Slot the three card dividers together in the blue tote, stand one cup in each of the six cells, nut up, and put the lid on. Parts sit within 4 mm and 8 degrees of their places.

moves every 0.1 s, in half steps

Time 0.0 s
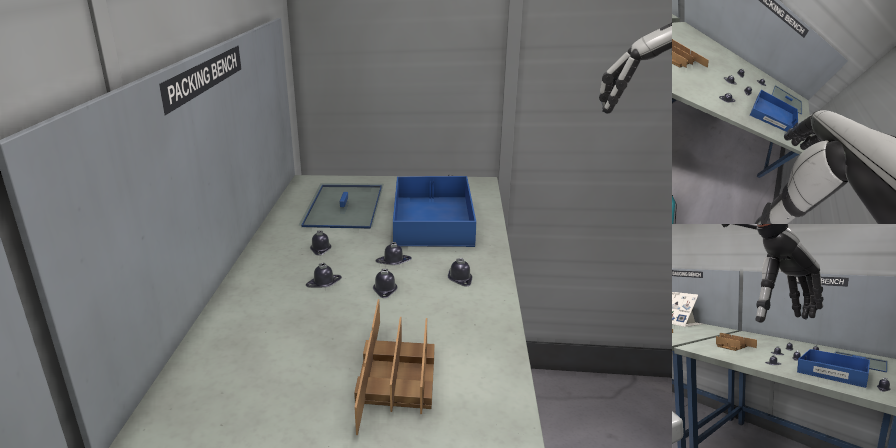C524 R663584570500600500407500538136t521485675i530648677m506649678r482650673l460647646e687544462

hold
B503498500
B511493500
R498500501 B522487500
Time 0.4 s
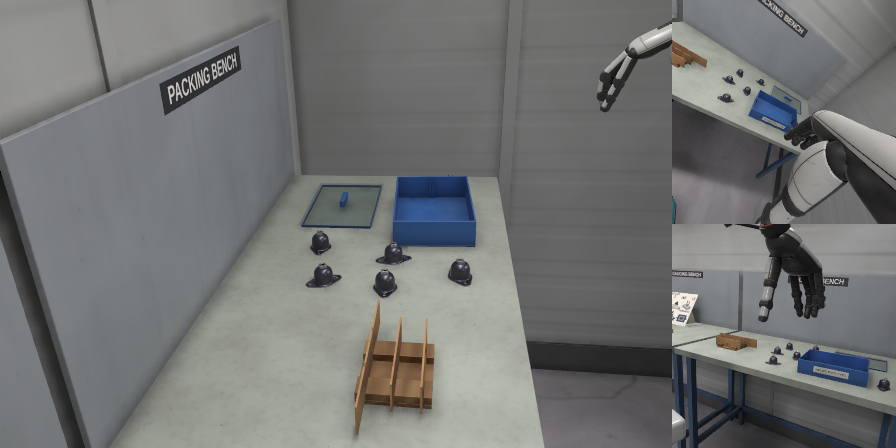C524 R662584572500600501407500538136t521484675i530648677m506649678r482650673l460647646e686544464

B533480500
B542475500
B548471500
B551469500
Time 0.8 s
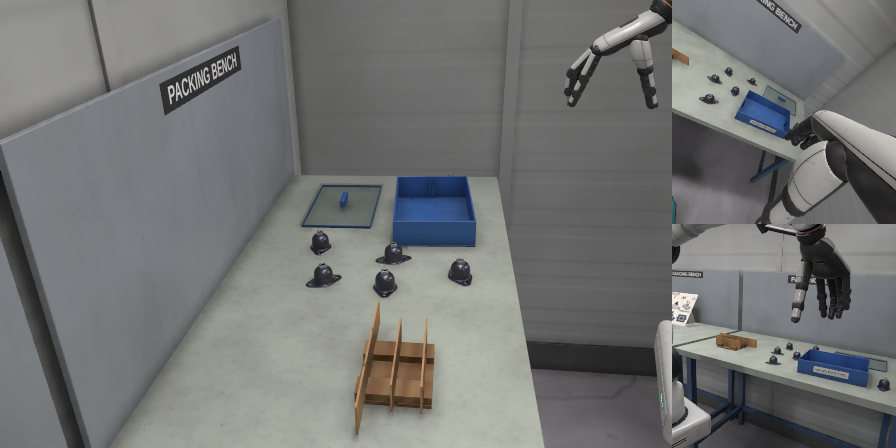C524 R648584590500600500407500538136t521484675i530648677m506649678r482650673l460647646e674544480

B553467500
B553467499
B549470499
B545473500
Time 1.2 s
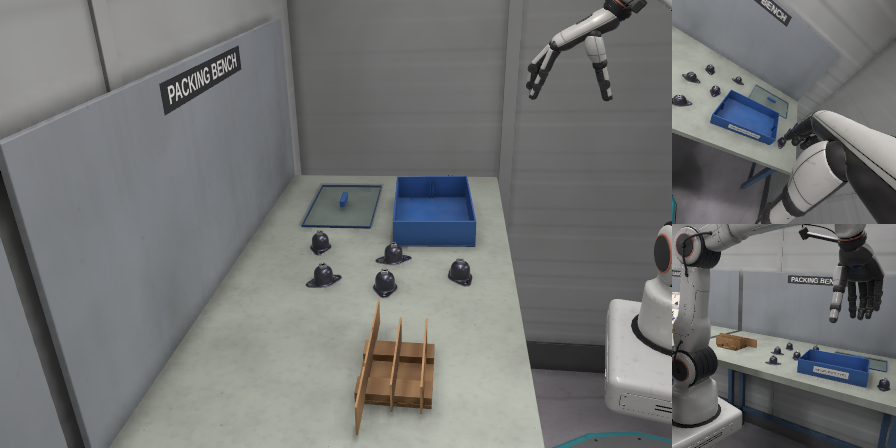C524 R633584612500600500407500538136t521484675i530648677m506649678r482650673l460647646e658544502

B537477500
B528483500
B517489500
B506496500
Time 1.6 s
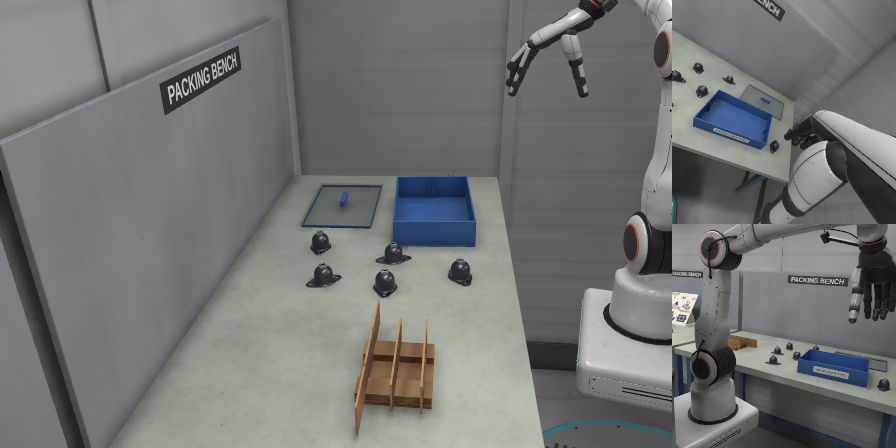C524 R625584622501600500407501538136t521484675i530648677m506649678r482650673l460647646e650545514

hold
hold
hold
hold
hold
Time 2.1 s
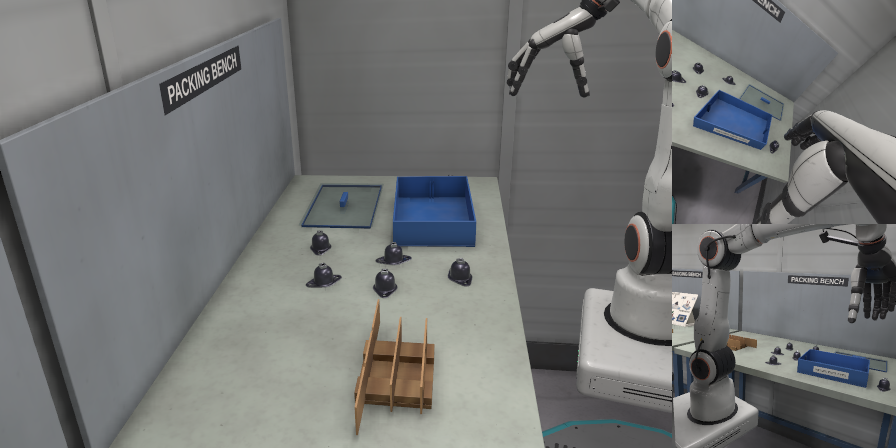C524 R626584622500600500407500538136t521484675i530648677m506649678r482650673l460647646e650544514

Ri501500500m501500500r500485502l500497502
Ri503500500m502500500r501441491l502469509
Ri503500500m503500500r502417458l509424494
Rr503432425l510415454
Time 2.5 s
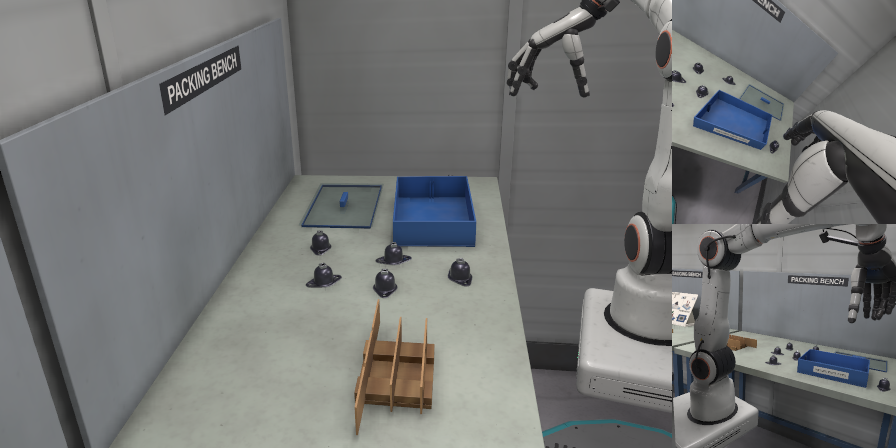C524 R626584622500600500407500538136t521485675i533648677m508649678r483586659l464606654e650544514

Rr502471436l506448436
Rl501487453
Rr501500493l500502483
Ri501498501r501500498l501502492
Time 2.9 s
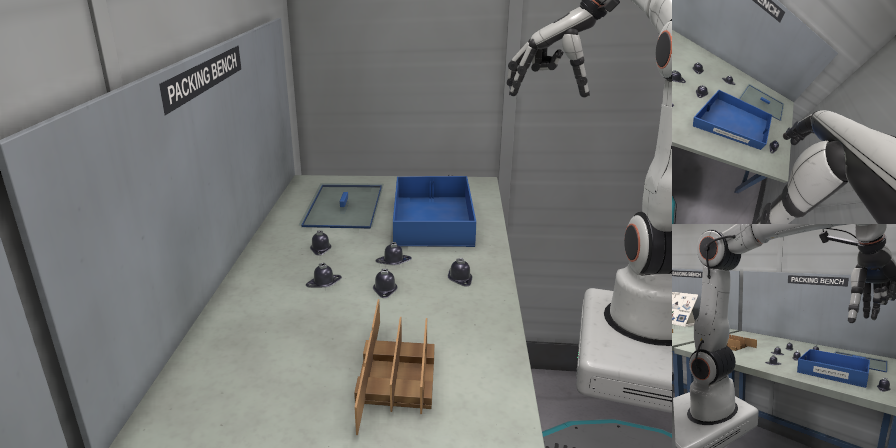C524 R626584622500600500407500538136t521484675i533648677m509649678r486557595l469554590e650544514

R484502489t500506501i501491501m500494500
R461508474t500511502i500486501m500488500
R438512457500498500500t500512501i500489500m500488500
R422518446500496500500t500512500i500490500m500488500
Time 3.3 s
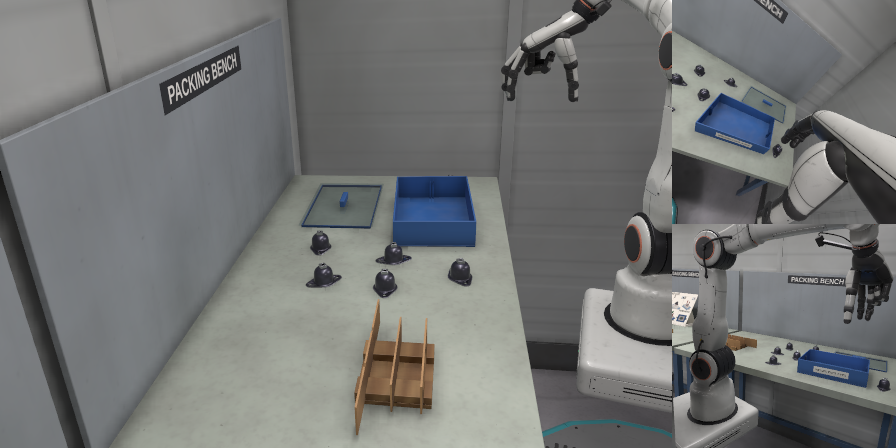C524 R618586617500600500407500537120t521495677i533634678m509638678r486557594l470555585e649544509

R413520440t500510500i500489500m500488500
R413520437501498502500t500511500i500489500m500488500
R414520435501496502500t500511500i500490500m500488500
R414520435t500510500i500489500m500488500
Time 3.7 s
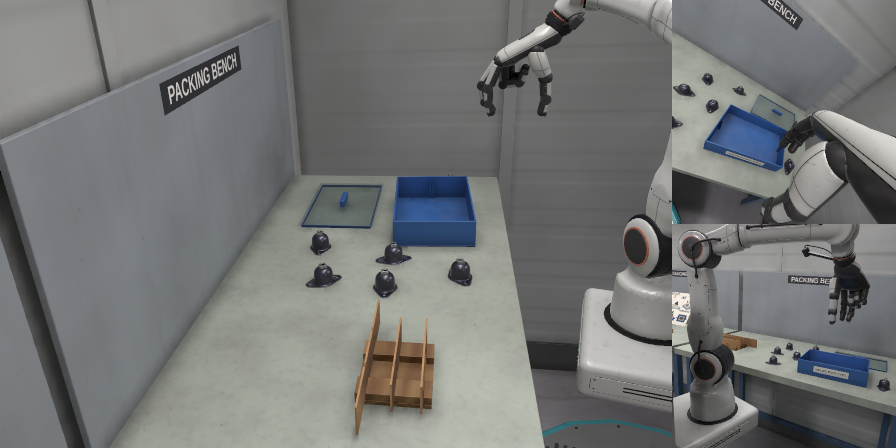C524 R599591603501600500406501535092t522509677i534621678m509623678r486557594l470555585e651545497

R417520435500498503500t500510500i500489500m500488500
R420520433500498503500t500510500i500489500m500488500
R420522430500496503500t500510500i500488500m500488500
R423520430t500510500i500487500m500488500
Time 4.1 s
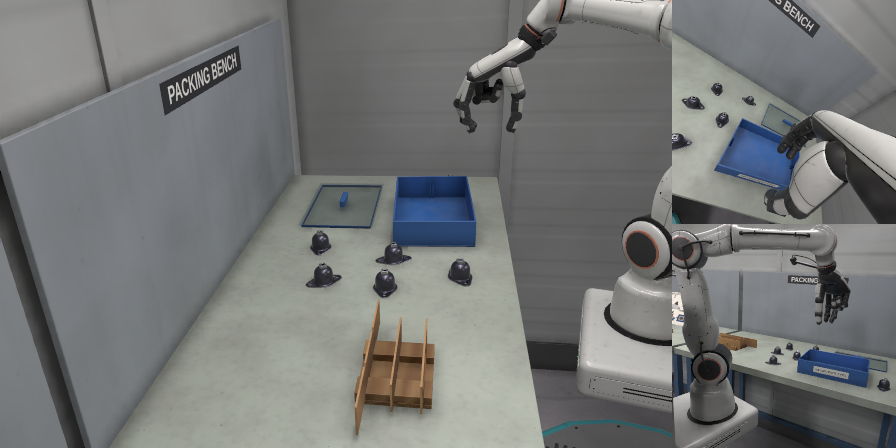C524 R581596589502600500406502533063t521522677i534606678m509607678r486557594l470555585e657546490

R422522429501496504500t500510500i500487500m500488500
R423522427t500510500i500487500m500488500
R428522427500498503500t500511500m500488500
R429522425500496503500t500511500i500493500m500495500
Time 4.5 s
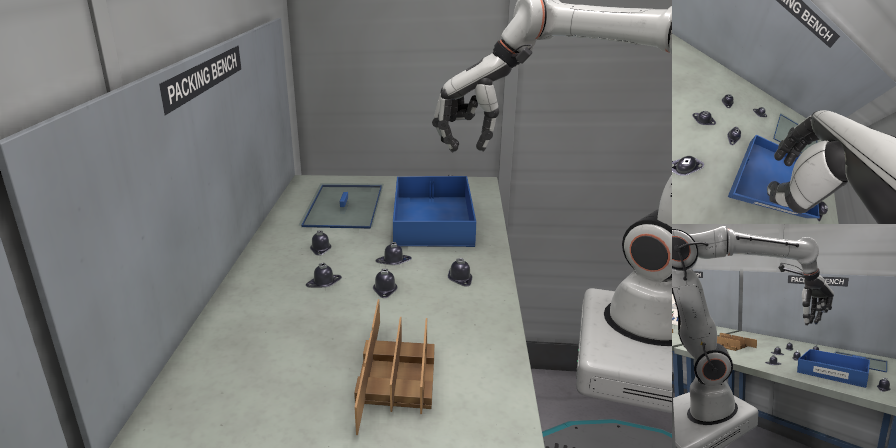C524 R565601573502600501405502531035t522535677i534590679m509591678r486557594l470555585e664547490

R430524423t500512500m500495500
R431524421498498504500t500504499i500495499m500497499r499500499l500500499
R433524420498496504500t501513496i499492497m500490497r499501496l500501497
R433524420t500501500i500500499m500499500r500501500l501500500
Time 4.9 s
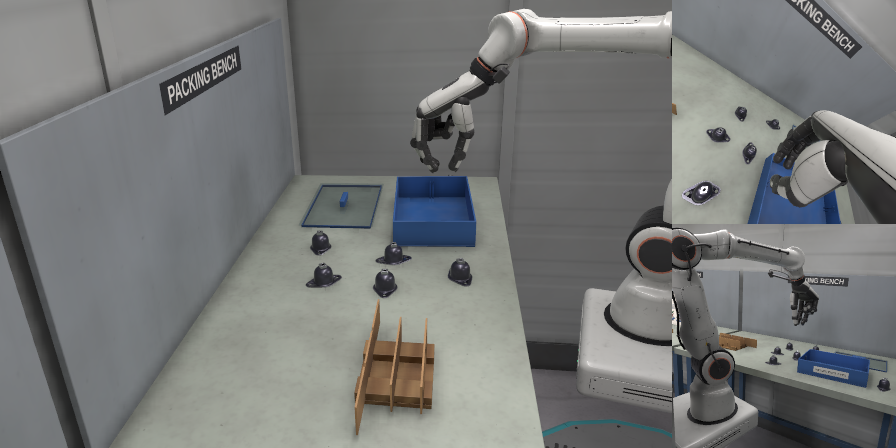C524 R549606556502600501404501529016t522546676i533582677m509584677r486557593l470556584e668547495

R436524418500498503500t500509498i499498499m500497499r500500499l501500499
R439526415500496503500t501515496i499494499m500495498r500501496l500501497
R441526414t500498501i500503501m500502501r500500501l500500501
R444526415497496502500t499492503m500505502
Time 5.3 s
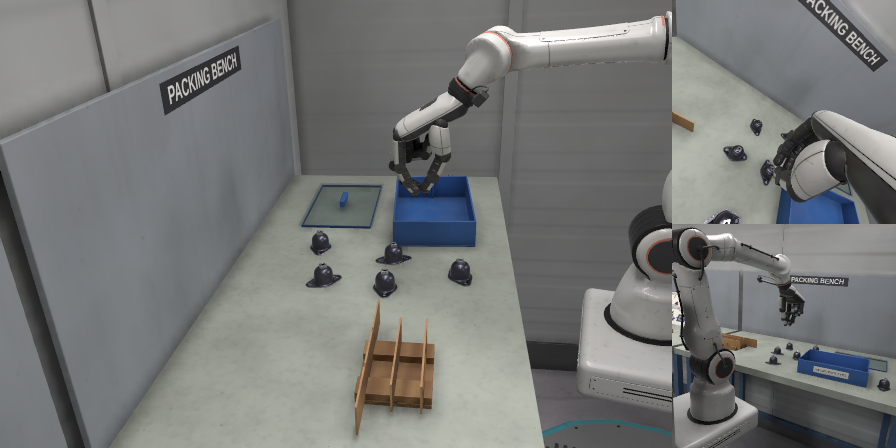C524 R536612537501600501404501527000t523558673i532579676m509580676r486558590l470556582e667546501

R445526414r500500503l500500502
R447526410r500500501l500500501
R453526410500496503500
R453526408
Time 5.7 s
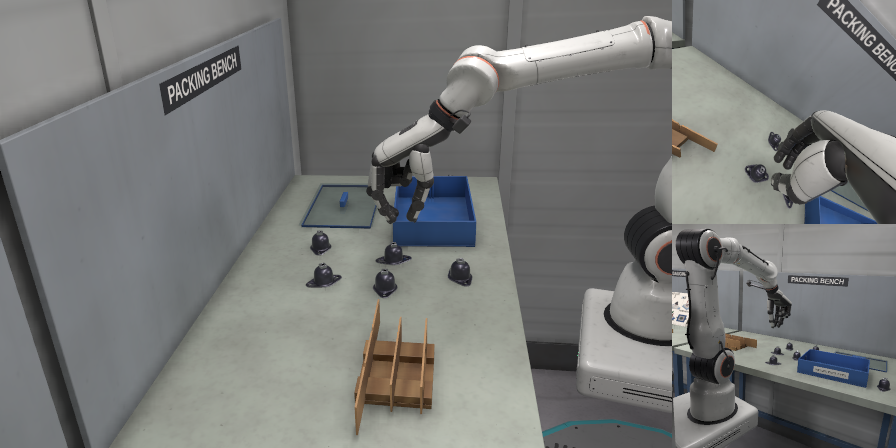C524 R524618518501600501403501525017t521548677i533586678m509585678r486557594l470556585e660545506

R455526406497496502500
R457528405497496502500
R461528404
R463526403498496501500
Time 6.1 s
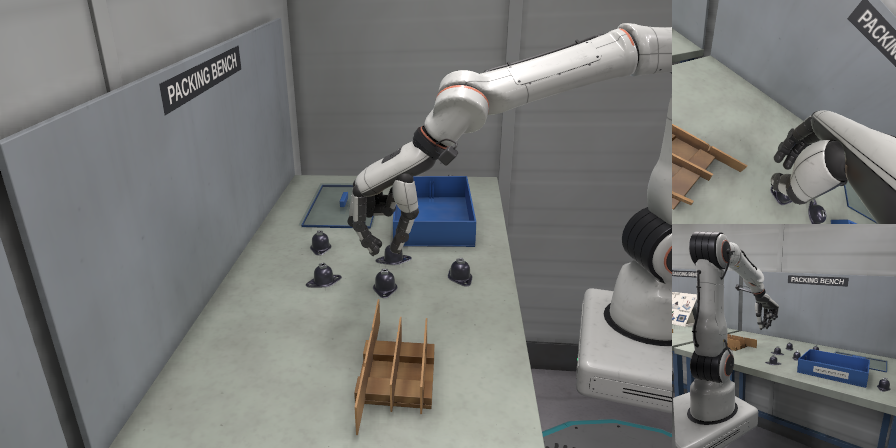C524 R516623500501600501403501522017t521548677i533586678m509585678r486557594l470556585e649544507

R468528404
R471528404497496502500
R474528402
R475528404498498501500
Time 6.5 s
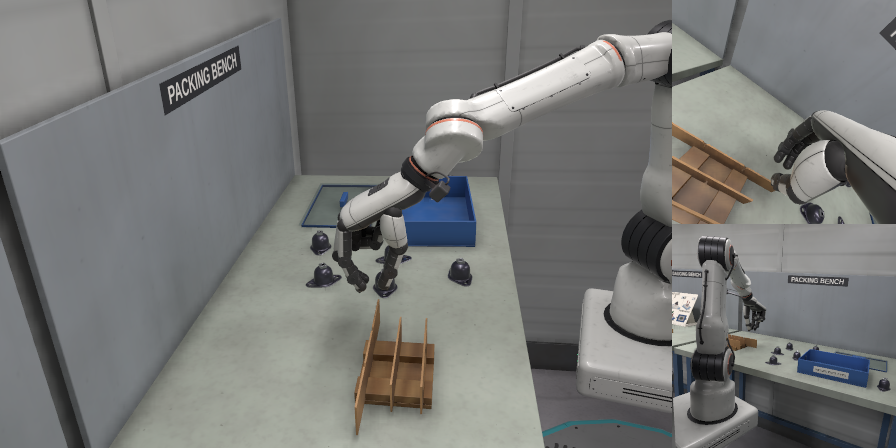C524 R509629478501600501402501520017t521548677i533586678m509585678r486557594l470556585e638545504

R479530406498496501500
R483530410
R488526427
R492518453498498501500
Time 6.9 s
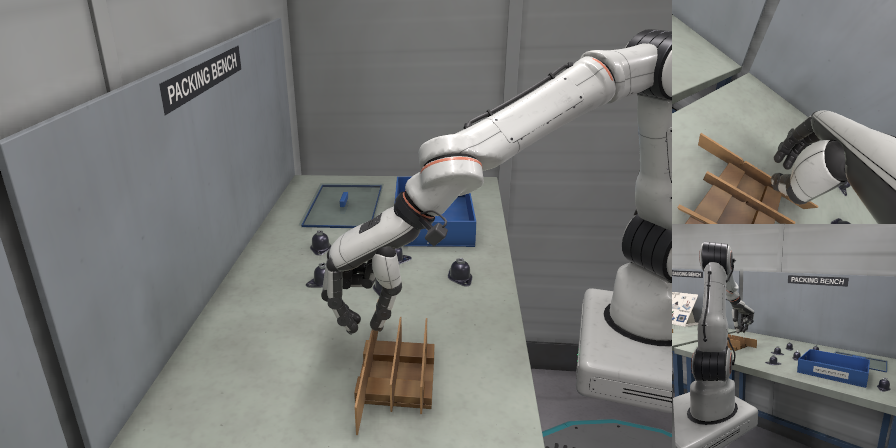C524 R504637456501600501402501518017t521548677i533586678m509585678r486557594l470556585e628547497

R498510481
R502502496
hold
hold
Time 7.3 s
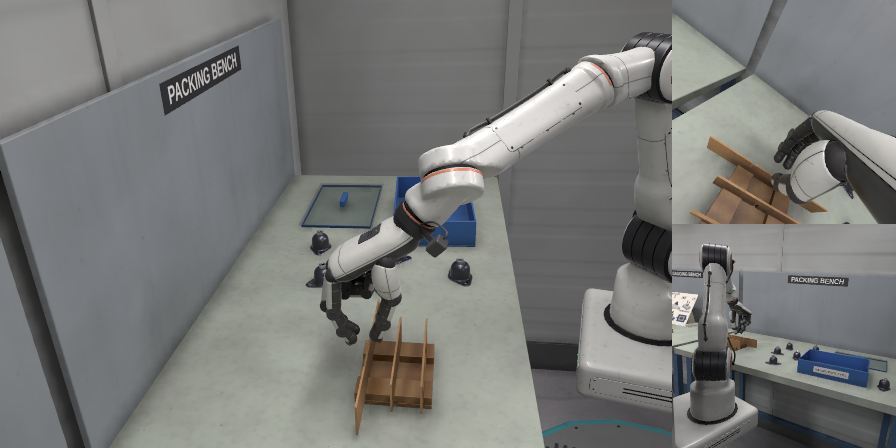C524 R503639453501600501401501517017t521548677i533586678m509585678r486557594l470556585e627548496

R501498502
hold
hold
R502496503
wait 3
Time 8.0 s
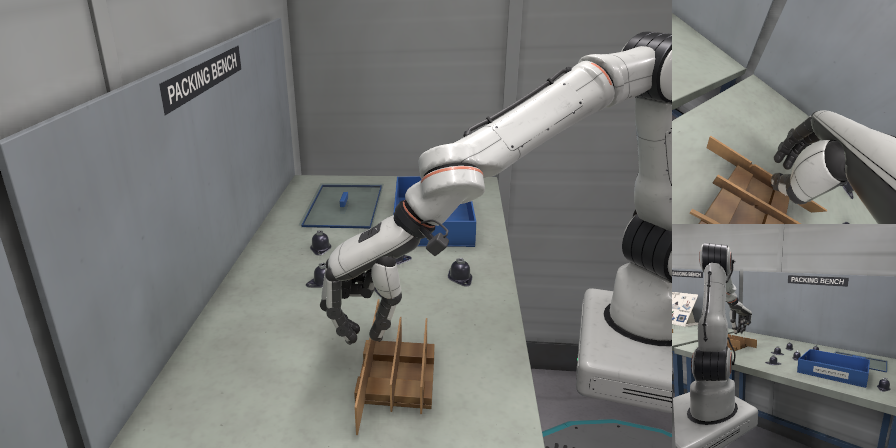C524 R504638453501600500401501517017t521548677i533586678m509585678r486557594l470556585e627548496

R507510502
R510524503
R508536504500498503500
R504540502
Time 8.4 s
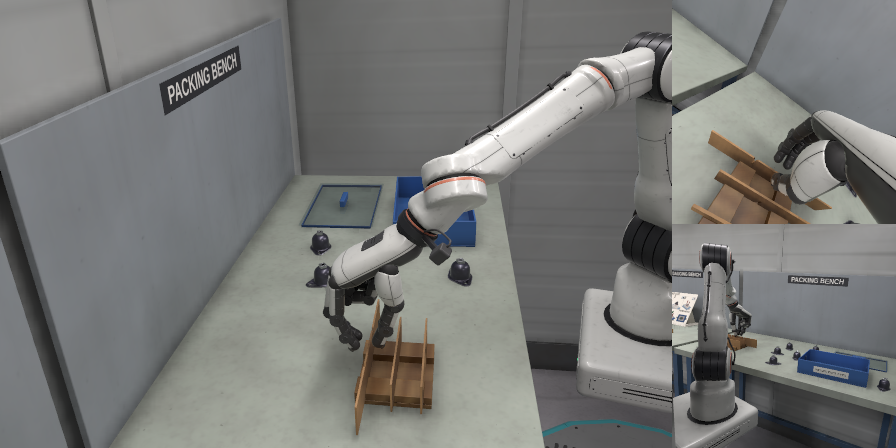C524 R505643453500600500401500517017t521548677i533586678m509585678r486557594l470556585e627548496

R502532503500500500500
R501522502t500504500i501498500m500497500
R501512502t500506500i501496500m500495500
Ri500496500
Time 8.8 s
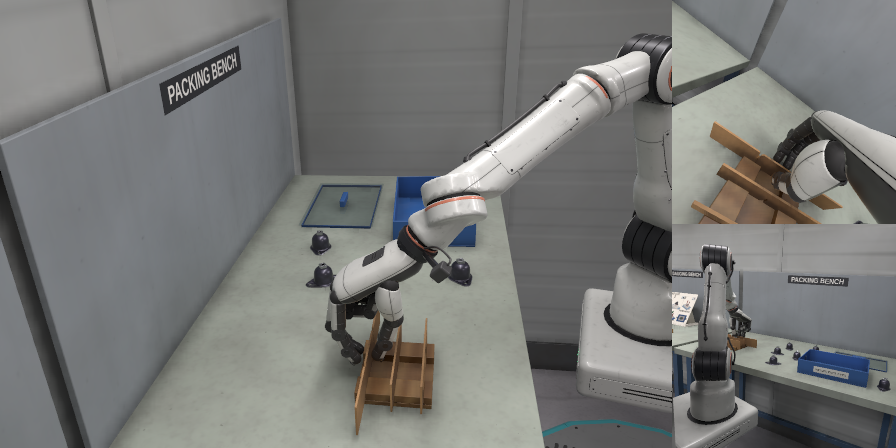C524 R505649453500600500401500517011t521551677i534584678m509583678r486557594l470556585e625548496

R503498500t500505500i500495500m500495500
Rt500505500i500495500m500495500
Rt500505500i500495500m500495500
R501498502t500502500i500495500m500498500
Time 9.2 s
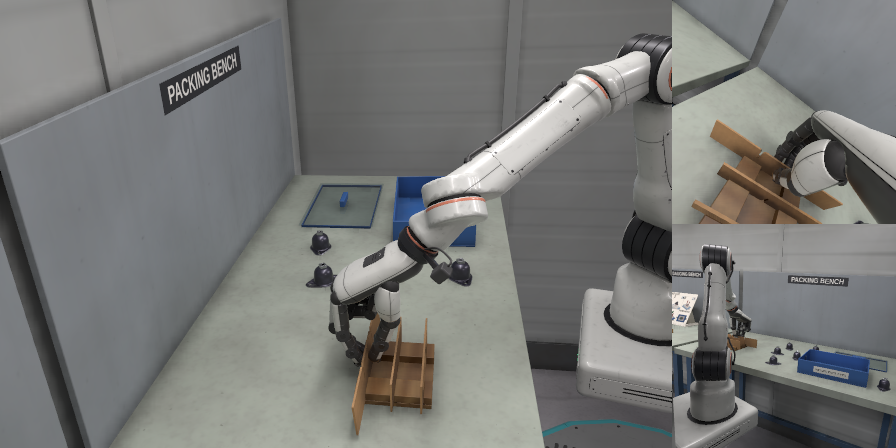C524 R505649453500600500401500517001t521556677i534578678m509578678r486557594l470556585e625548496

Rt500502499i500499500
Rt501509497i499498499m500496498r500500498l501500498
Rt501515495i498495498m500493497r500500496l501500496
Rt502519493i498492496m499491495r500500496
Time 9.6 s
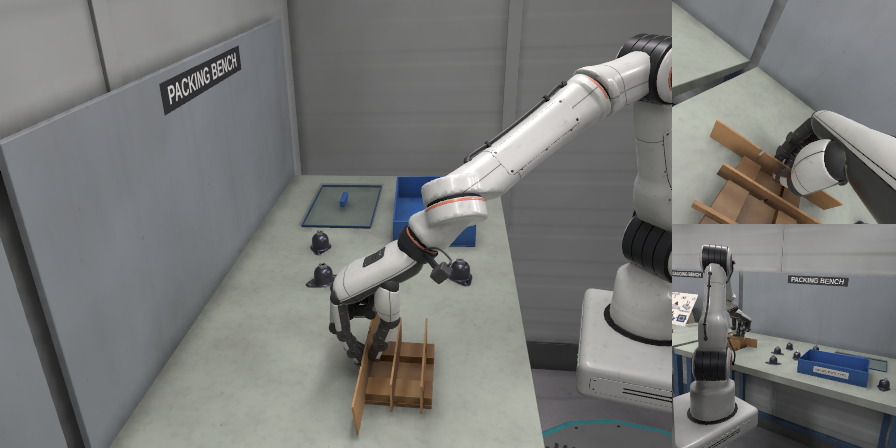C524 R505649453500600500401500517000t521557677i534577678m509577678r486557592l470556583e625548496

Ri498492497r500500496l501501496
Rr500500496l501501496
R501494502r500500496
R501480502r500501496l500501497
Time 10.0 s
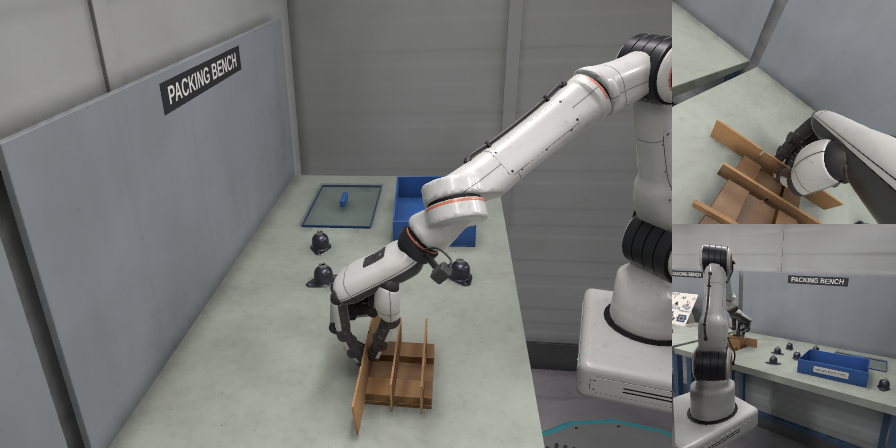C524 R505649453500600500401500517000t521558676i533577678m508577678r486557586l470557578e625548496

R504462505t502517494m500491496r500501496l500501497
R510448523
R516444545r499501497l500501497
R524456572
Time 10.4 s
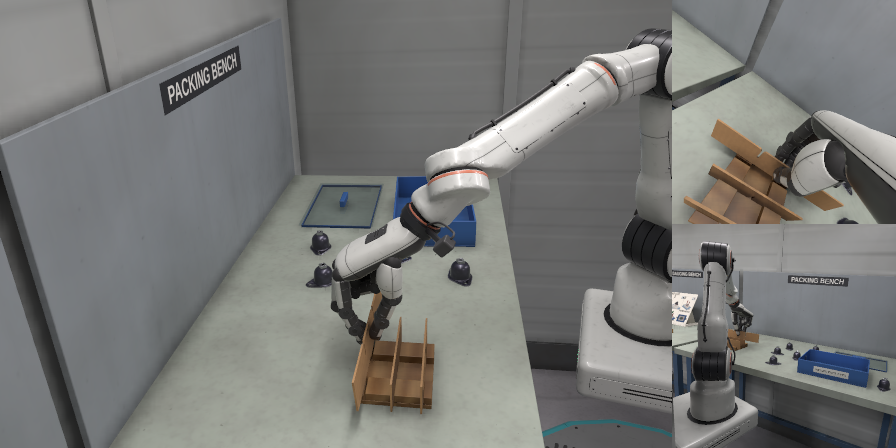C524 R506641457500600500401500517000t521558676i533577678m509576678r486558583l470558575e631546499

R530472590r499502498l500501498
R533480600503498500500
R533482600
R534486602r500502499
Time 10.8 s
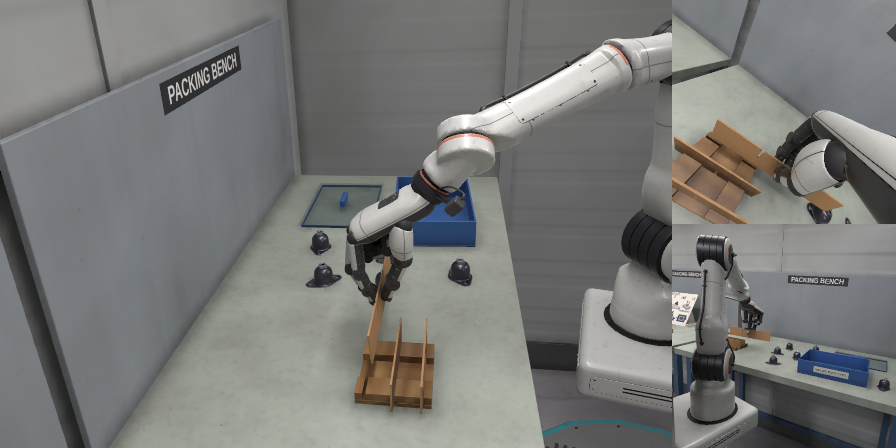C524 R513634479499600501401499515000t521558676i533577678m509576678r486559580l469559573e644544506

R534488602
R534488602503500500500
R535488604
R533490600
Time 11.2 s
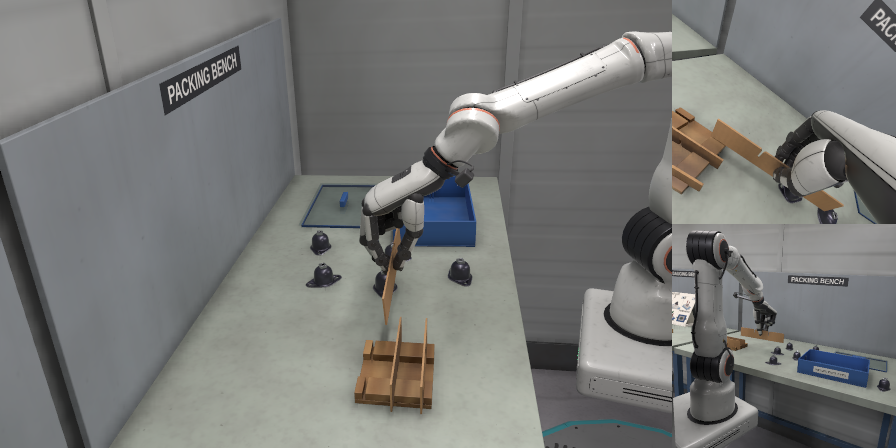C524 R520632501498600501401498515000t521558676i533577678m509576678r486561580l469559572e655544507

R532492603502498499500
R534492602
R534492602504500499500
R533494600504500499500
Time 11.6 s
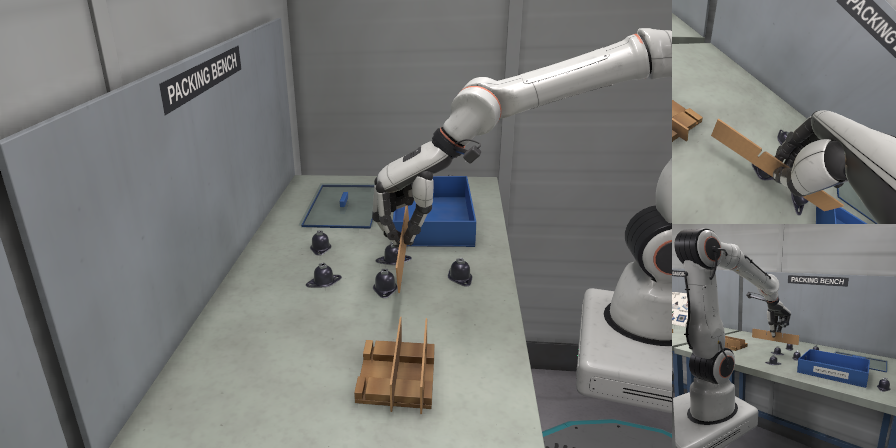C524 R527630523498600502401498514000t521558676i533577678m509576678r486561580l469559572e661545505

R532494603
R532494603503498500500
R534496602
R535496604
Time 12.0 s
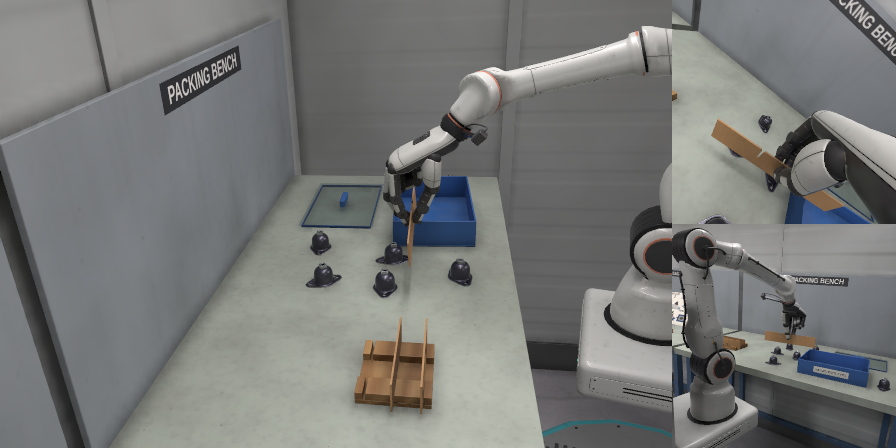C524 R533629543497600502401497513000t521558676i533577678m509576678r486561580l469559572e661545501

R534496602504500499500
R531498602
R532500603
R534500602502498499500
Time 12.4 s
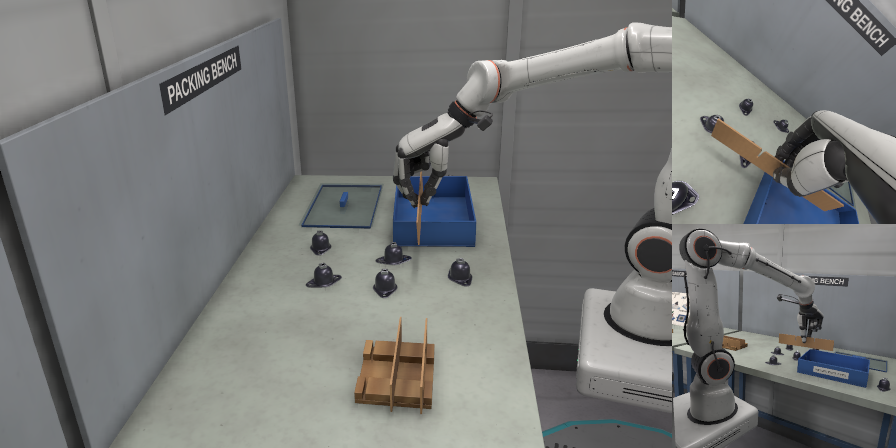C524 R541629569497600503401497513000t521558676i533577678m509576678r486561580l469559572e654545502

R533498600
R532500603504500499500
R533502600
R532504596
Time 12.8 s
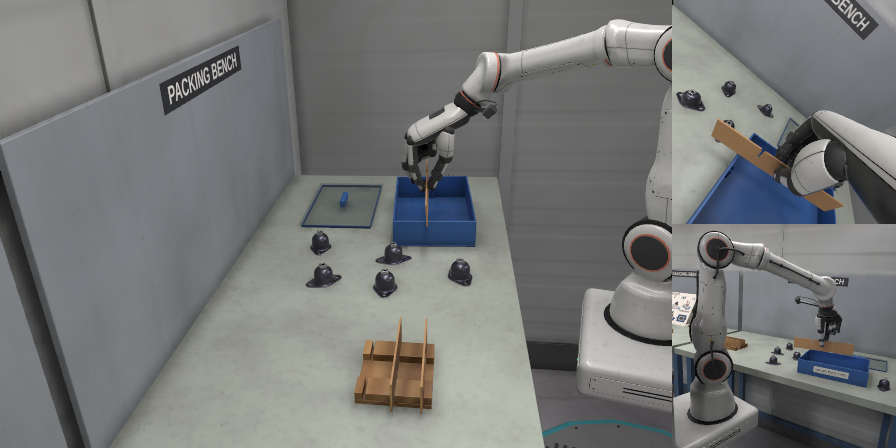C524 R547629588497600504401496512000t521558676i533577678m509576678r486561580l469559572e647544510

R530506587503500500500
R522508563
R513508538
R505504514502500499500
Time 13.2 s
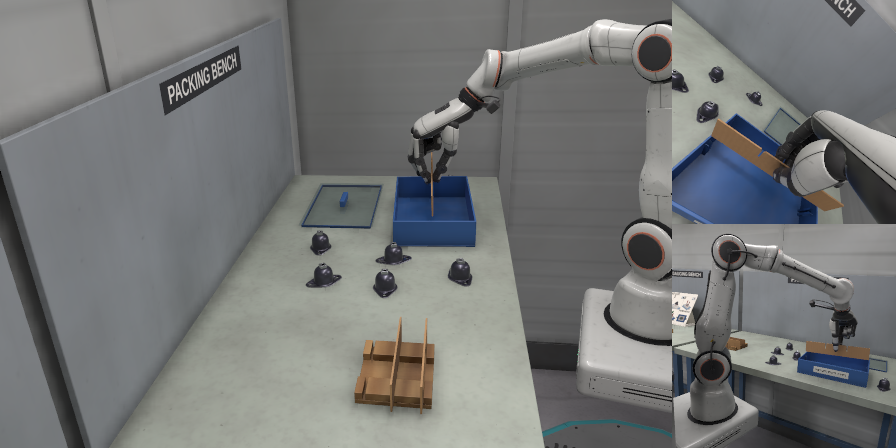C524 R553630606496600505401496512000t521558676i533577678m509576678r486561580l469559572e642545518

R501500502
hold
hold
hold
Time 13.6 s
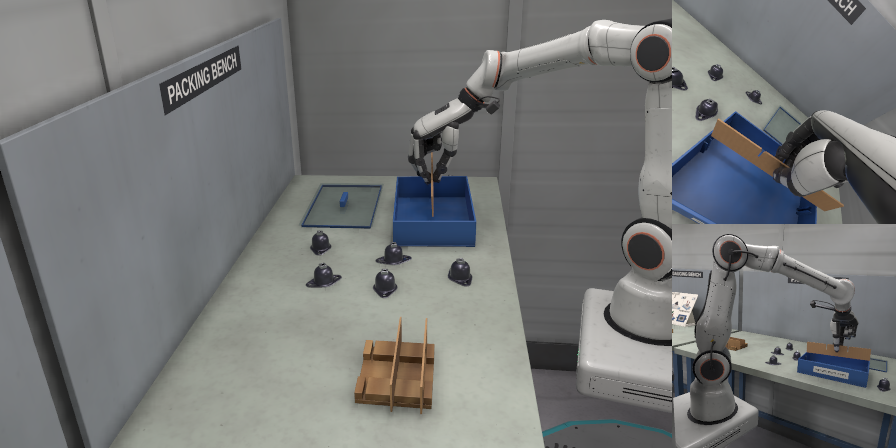C524 R553631606497600505401496512000t521558676i533577678m509576678r486561580l469559572e642545518

hold
hold
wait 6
R505504496499498506500
R508508497501496512500
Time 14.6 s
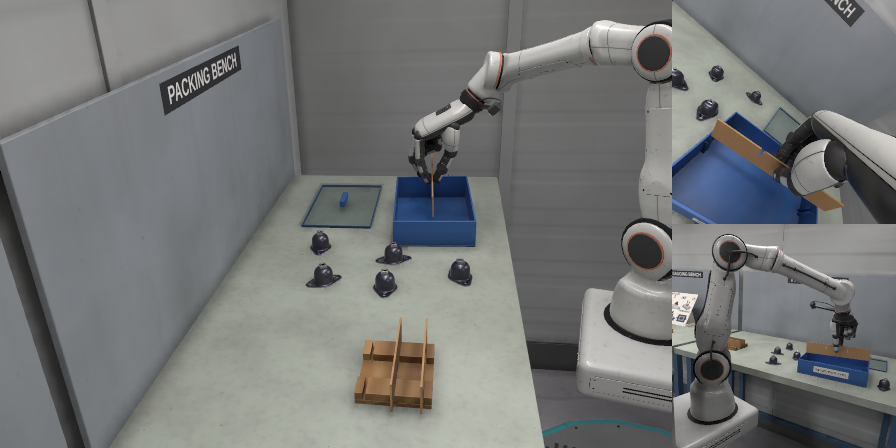C524 R553631606494600505401493511000t521558676i533577678m509576678r486561580l469559572e642545518

R507510500500496510500
R503512500
R499516496
R498514491
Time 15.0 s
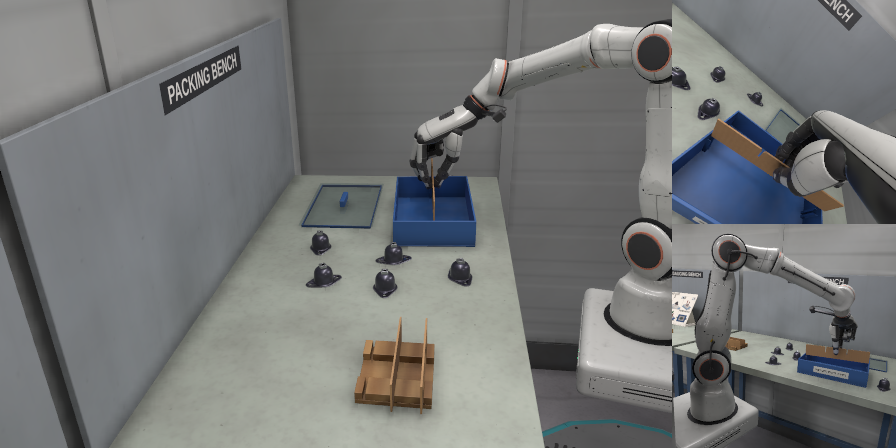C524 R554635605491599505401490509000t521558676i533577678m509576678r486561580l469559572e643545518

R501510492
R502508496498500501500t501516495
R502510499496500501500
R501512502494500499500
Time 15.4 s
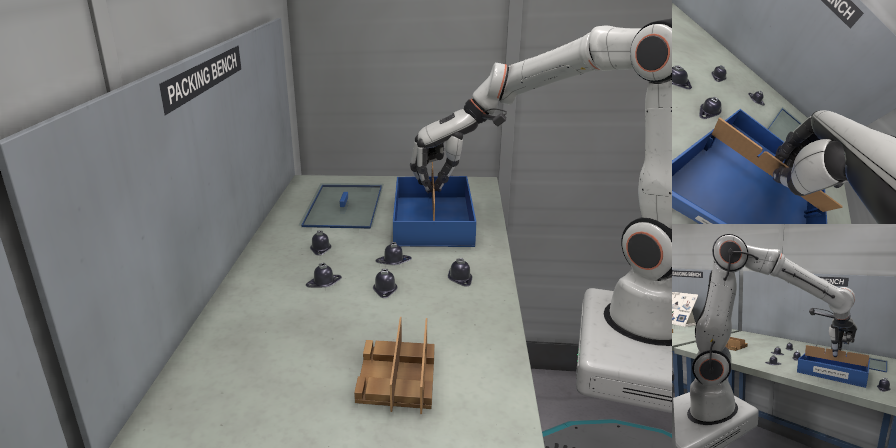C524 R554636605490599504401490510000t521557677i533577678m509576678r486561580l469559572e642545519

R501514502494500499500
R501518502496500501500
R500522500
R500526500
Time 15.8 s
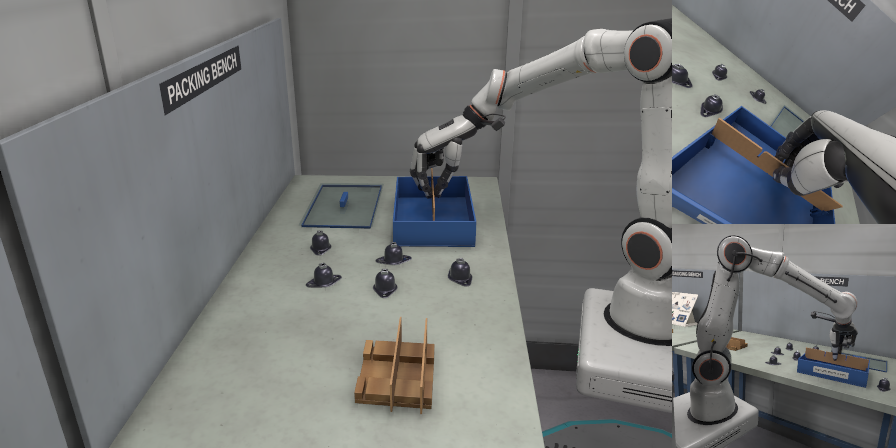C524 R554641605490600501401490510000t521558677i533577678m509576678r486561580l469559572e641546522

R502532499
R502532499
R500528500
R500524500
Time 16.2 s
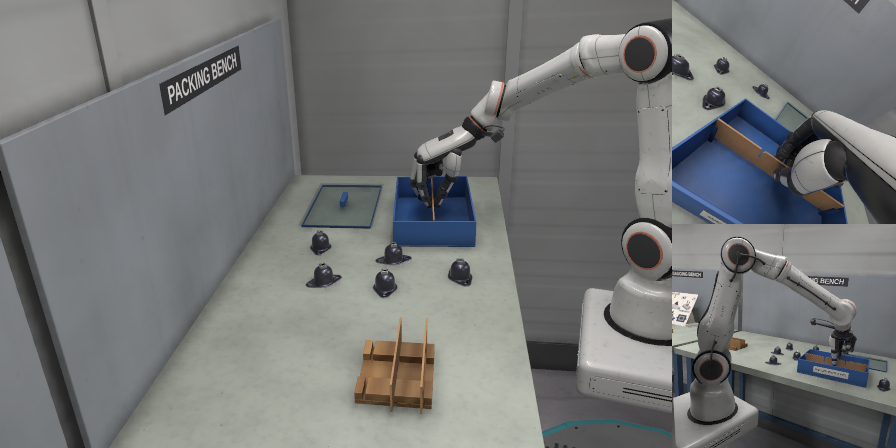C524 R554647605491600500401491510000t521557677i533577678m509576678r486561580l469559572e640546524

R502518499
R502512499
hold
hold
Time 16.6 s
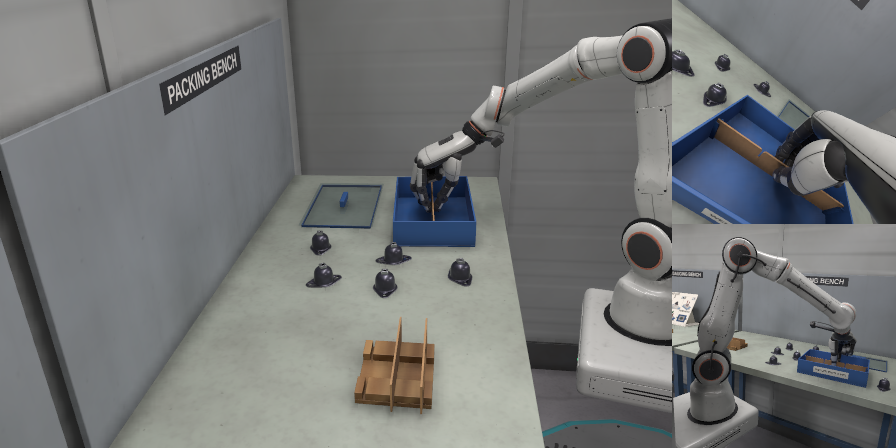C524 R554650605490600501401490510000t521558677i533577678m509576678r486561580l469559572e639547525

Rt501513496i499494498m499493497
Rt500504499i500498499m500498499
Rt500499500i500501500m500501500
Rt500499500i500501500m500501500
Rt500498500i500502500m500502500
Rt500498500i500502500m500502500
Rt500494500i500506500m500505500r500499502l500499502
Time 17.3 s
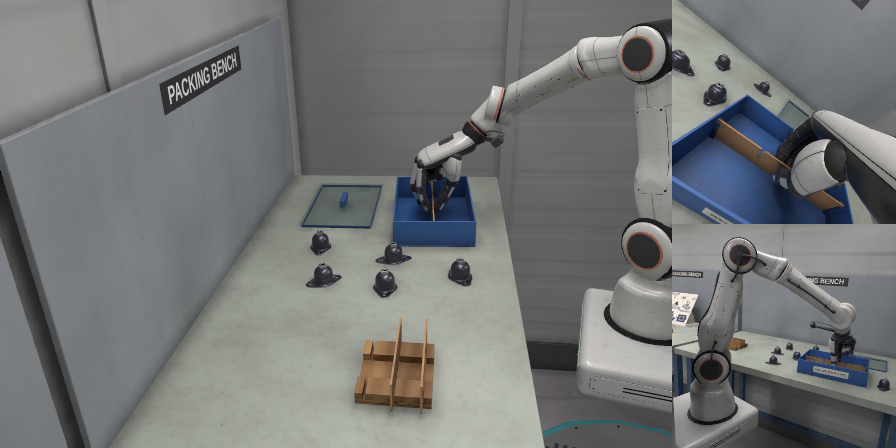C524 R554650605491600501401491510004t521555677i534580678m509579678r486561580l469559572e639547525

Rt500494500m500505500r500498506l500498505
Ri500503500r500498504
Rr500498509l501498507
R502480499l501499506
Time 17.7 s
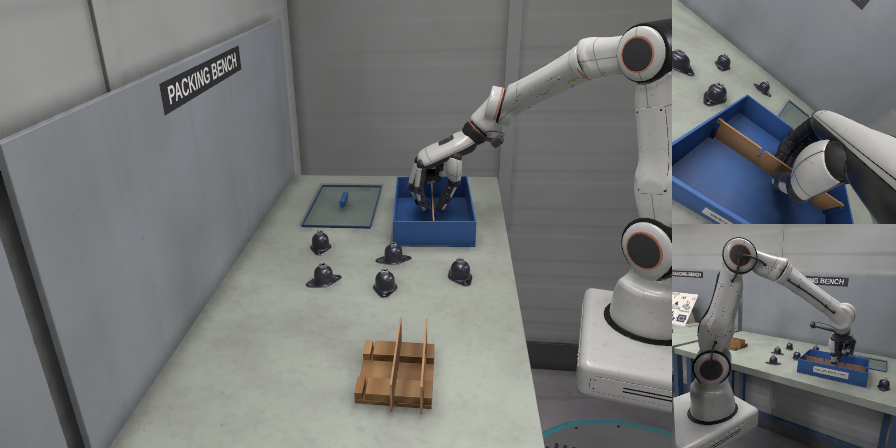C524 R554650605491600501401491510014t521549677i534584678m509584678r486558586l469557578e639547525

R502452499t500501500i500499500r500499506l501499506
R500426493t500498500i500501500m500502500r500500503
R498418484r500500502
R491432462i500502500
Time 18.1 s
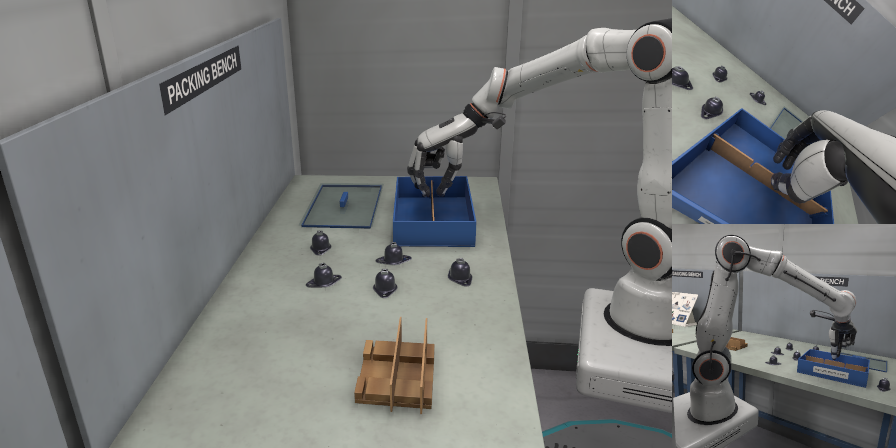C524 R553637604490600501401490510016t521548677i534585678m509585678r486557593l470555584e642545519

R483458428499500498500
R478478404
R475488396500502497500
R476492398
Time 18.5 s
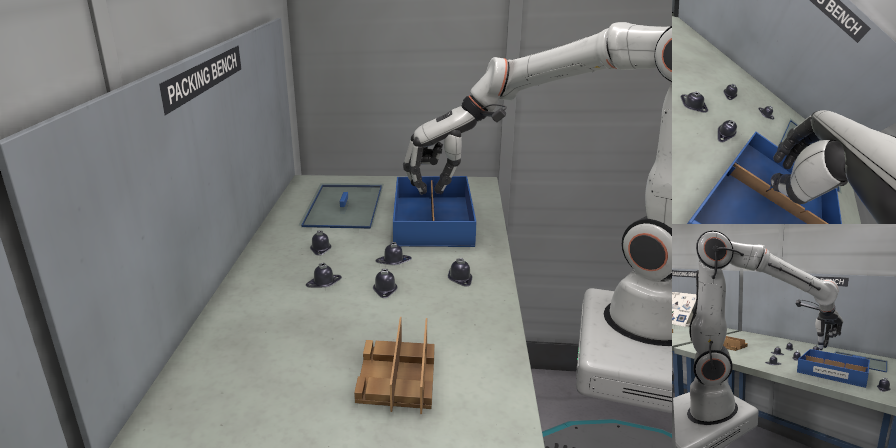C524 R550631588491600501401491510018t521547677i534586678m509586678r486557593l470556584e649544507

R475494394499500498500
R477496395499500498500
R477498395
R475498396497500500500
